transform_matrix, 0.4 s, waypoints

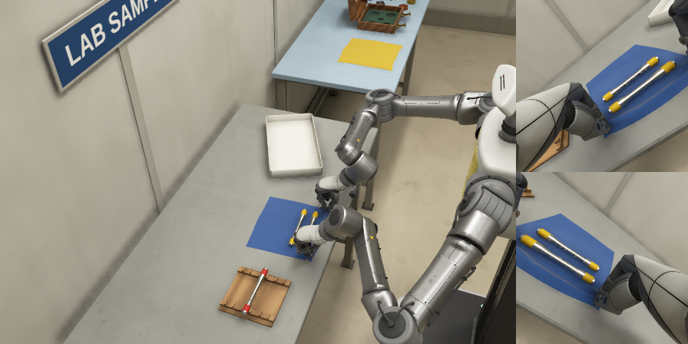R 551 77 22, 0 0 -100, 100 1 0, 0, tips 17 42 135, 19 51 134, 7 47 72, -11 45 65. L 543 291 22, 1 0 -100, -100 -1 -1, 0, tips 17 -43 135, 18 -57 136, 7 -49 68, -11 -47 60. Base. Camera 211 1315 1305, 33 -68 -66, -92 -39 -5
right matrix: -0.009 1.000 0.004 0.551 1.000 0.009 0.003 0.077 0.003 0.004 -1.000 0.022; gripper: 0.000; thumb: 0.017 0.042 0.135; index: 0.019 0.051 0.134; middle: 0.007 0.047 0.072; ring: -0.011 0.045 0.065
left matrix: 0.009 -1.000 0.009 0.543 -1.000 -0.009 0.004 0.291 -0.004 -0.009 -1.000 0.022; gripper: 0.000; thumb: 0.017 -0.043 0.135; index: 0.018 -0.057 0.136; middle: 0.007 -0.049 0.068; ring: -0.011 -0.047 0.060
base: 0.000 0.000 0.000

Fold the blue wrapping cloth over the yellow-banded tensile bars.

right matrix: -0.009 1.000 0.004 0.552 1.000 0.009 0.003 0.077 0.003 0.004 -1.000 0.025; thumb: 0.021 0.065 0.123; index: 0.023 0.035 0.123; middle: 0.007 0.047 0.074
left thumb: 0.024 -0.089 0.107; index: 0.028 -0.012 0.106; middle: 0.007 -0.048 0.068
